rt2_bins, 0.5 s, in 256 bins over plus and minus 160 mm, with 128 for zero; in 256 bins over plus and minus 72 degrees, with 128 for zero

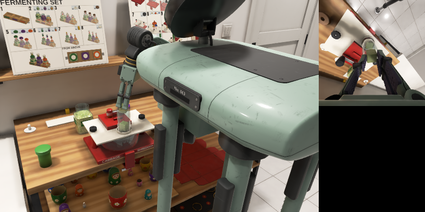R 424 123 221, 5 25 -97, -71 69 14, 27. Base. Camera -376 470 632, 76 -48 -44, -52 -85 3

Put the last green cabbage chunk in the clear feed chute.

0 128 128 127 128 128 128 172 128 128 128
